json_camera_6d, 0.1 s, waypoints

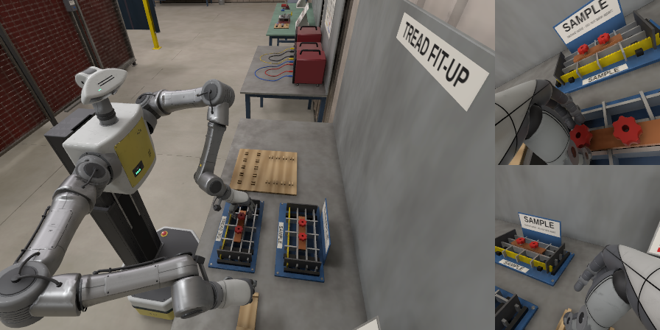R -19 368 806, 6 32 94, 100 2 -6, 21, tips 14 25 134, 17 77 136, 7 47 80, -11 43 71. L -24 218 1117, 2 76 65, -97 18 -17, 37, tips 14 -24 134, 26 -77 135, 7 -77 135, -11 -44 71. Base. Camera 959, -3 -75 -66
{"right": {"position": [-0.019, 0.368, 0.806], "rotation": [0.038, -0.946, 0.321, 0.998, 0.018, -0.065], "gripper": 0.021, "thumb": [0.014, 0.025, 0.134], "index": [0.017, 0.077, 0.136], "middle": [0.007, 0.047, 0.080], "ring": [-0.011, 0.043, 0.071]}, "left": {"position": [-0.024, 0.218, 1.117], "rotation": [0.244, 0.625, -0.741, -0.969, 0.175, -0.172], "gripper": 0.037, "thumb": [0.014, -0.024, 0.134], "index": [0.026, -0.077, 0.135], "middle": [0.007, -0.077, 0.135], "ring": [-0.011, -0.044, 0.071]}, "base": [0.000, 0.000, 0.000]}

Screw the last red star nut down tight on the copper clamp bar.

{"right": {"position": [-0.018, 0.368, 0.807], "rotation": [0.038, -0.946, 0.322, 0.998, 0.018, -0.065], "gripper": 0.021, "thumb": [0.014, 0.025, 0.134], "index": [0.017, 0.077, 0.136], "middle": [0.006, 0.047, 0.079], "ring": [-0.011, 0.043, 0.070]}, "left": {"position": [-0.025, 0.218, 1.117], "rotation": [0.377, 0.602, -0.703, -0.926, 0.274, -0.261], "gripper": 0.026, "thumb": [0.015, -0.029, 0.134], "index": [0.026, -0.070, 0.135], "middle": [0.007, -0.071, 0.135], "ring": [-0.011, -0.044, 0.071]}, "base": [0.000, -0.001, 0.000]}
